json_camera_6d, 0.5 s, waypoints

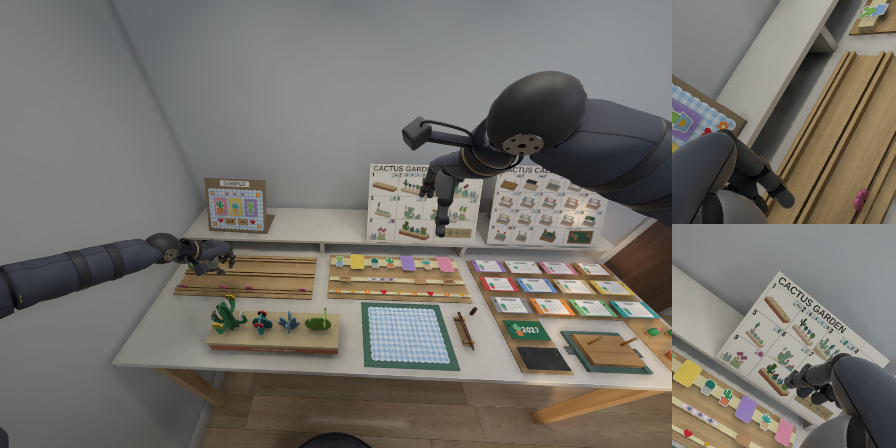R 184 -28 426, 0 75 66, 8 -66 75, 96, tips 15 -12 123, 21 106 124, 4 106 125, -13 107 122, -28 104 102. L -351 142 718, -7 72 69, -51 57 -64, 5, tips 15 -32 124, 16 -62 126, 6 -44 74, -10 -40 66, -21 -40 59. Base. Head 5 41. Camera 727, 0 -75 -66
{"right": {"position": [0.184, -0.028, 0.426], "rotation": [-0.997, -0.053, 0.059, 0.079, -0.657, 0.750], "gripper": 0.096, "thumb": [0.015, -0.012, 0.123], "index": [0.021, 0.106, 0.124], "middle": [0.004, 0.106, 0.125], "ring": [-0.013, 0.107, 0.122], "little": [-0.028, 0.104, 0.102]}, "left": {"position": [-0.351, 0.142, 0.718], "rotation": [0.858, 0.397, -0.327, -0.510, 0.574, -0.640], "gripper": 0.005, "thumb": [0.015, -0.032, 0.124], "index": [0.016, -0.062, 0.126], "middle": [0.006, -0.044, 0.074], "ring": [-0.010, -0.040, 0.066], "little": [-0.021, -0.040, 0.059]}, "base": [0.000, 0.000, 0.000], "head": [0.080, 0.719]}

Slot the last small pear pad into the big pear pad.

{"right": {"position": [0.184, -0.028, 0.426], "rotation": [-0.997, -0.053, 0.059, 0.079, -0.656, 0.750], "gripper": 0.096, "thumb": [0.015, -0.012, 0.123], "index": [0.021, 0.106, 0.124], "middle": [0.004, 0.106, 0.125], "ring": [-0.013, 0.107, 0.122], "little": [-0.028, 0.104, 0.102]}, "left": {"position": [-0.529, 0.123, 0.810], "rotation": [0.985, 0.124, 0.116, 0.005, 0.662, -0.749], "gripper": 0.005, "thumb": [0.015, -0.032, 0.124], "index": [0.015, -0.063, 0.126], "middle": [0.006, -0.044, 0.074], "ring": [-0.010, -0.040, 0.065], "little": [-0.022, -0.040, 0.058]}, "base": [0.000, 0.000, 0.000], "head": [0.082, 0.721]}
